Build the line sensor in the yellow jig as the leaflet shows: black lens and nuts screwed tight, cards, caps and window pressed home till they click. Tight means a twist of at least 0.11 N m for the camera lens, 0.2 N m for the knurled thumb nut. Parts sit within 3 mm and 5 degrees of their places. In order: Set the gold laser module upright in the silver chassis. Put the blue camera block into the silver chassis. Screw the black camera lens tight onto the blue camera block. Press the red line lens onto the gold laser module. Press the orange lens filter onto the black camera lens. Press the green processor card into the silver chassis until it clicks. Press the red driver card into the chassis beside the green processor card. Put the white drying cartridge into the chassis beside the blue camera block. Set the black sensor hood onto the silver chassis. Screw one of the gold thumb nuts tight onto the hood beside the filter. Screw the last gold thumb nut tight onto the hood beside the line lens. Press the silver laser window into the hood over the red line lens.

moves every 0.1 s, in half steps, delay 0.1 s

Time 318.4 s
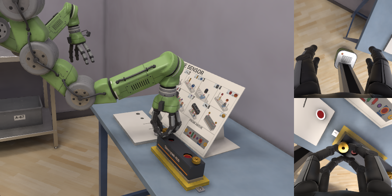C522 R524629481500600500585500447019t518484645i518518646m482505646r482495646e452591471 L421605623521598500569485430126t518574647i518426647m482426647r482574647e372578564

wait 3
Rt500512496i500483494m500481491r500518491
Rt499500500i500499500m500499500r500501500
Rt500499500i500501500m500501500r500499500
Rt500499500i500501500m500501500
Rt500498500i500501500m500501499r500499499
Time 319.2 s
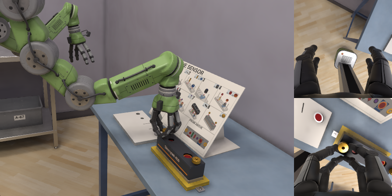C522 R524629481500600500582500443023t518482646i518520646m482507647r482494647e452591471 L421605623522598500569485430126t518574647i518426647m482426647r482574647e372578564

Ri500502499m500502499r500498499
R498498501t500490500i500509500m500512499r500488500
Rt501491500m500517500r500483500
Rt501495501i500505501r500485501
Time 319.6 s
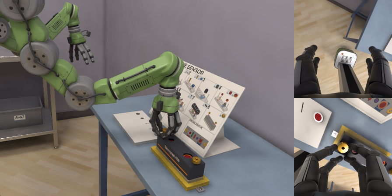C522 R524629481500600500582500443030t518478646i518523646m482511646r482490646e451591471 L421605623521598500569485430126t518574647i518426647m482426647r482574647e372578564

Rt500501500i500500501
R501496502t500503500i500497500
R505494509
R508494514500476500500
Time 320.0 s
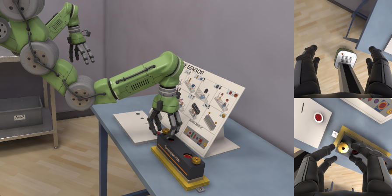C522 R524629481500600500582500443038t518474646i518527647m482525647r482476647e452591472 L421605623522598500569485430126t518574647i518426647m482426647r482574647e372578564

R509496516500430500500
R507498512500398500500i500499500
R503498505500388500500
R498498501500386500500
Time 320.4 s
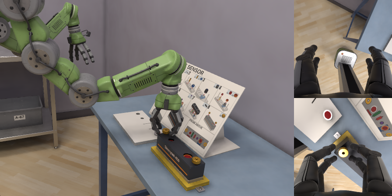C522 R526629484500600500599500484035t518475646i518526646m482525647r482475647e454589473 L421605623521598500569485430126t518574647i518426647m482426647r482574647e372578564

R496498498500386500500
R497498499502386499500
R499498498502388499500
R499498498500388500500
